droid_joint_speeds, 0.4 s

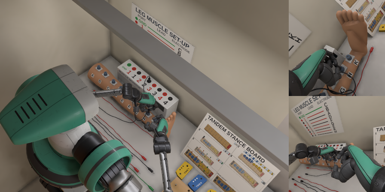R joints 6 66 -32 132 49 -26 74, 380 -76 1088, 0 82 -57, 100 0 0, 12, tips 18 28 106, 17 66 108, 6 43 74, -10 40 66, -22 39 59. L joints 25 22 -42 98 24 -62 16, 487 25 952, 4 -6 -100, -87 49 -7, 1, tips 17 -34 106, 19 -57 108, 7 -44 68, -10 -41 59, -22 -40 55. Torso joints 417. Base. Camera -256 -584 2420, 44 38 -81, 71 -70 6

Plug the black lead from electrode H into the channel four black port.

[0.00, 0.00, 0.00, 0.00, -0.01, 0.00, 0.00, 0.87, 0.000, 0.000, 0.000, 0.000, 0.000, 0.000, 0.000, 0.000, 0.000, 0.000, 0.000, 0.000, 0.000, 0.000, 0.000, 0.11, 0.04, 0.08, 0.22, 0.11, -0.29, 0.02, 0.87, -0.001, 0.009, 0.000, -0.001, -0.008, 0.000, 0.001, 0.006, 0.009, 0.000, 0.003, 0.011, 0.000, 0.000, 0.007, 0.000, 0.000, 0.000, 0.000]
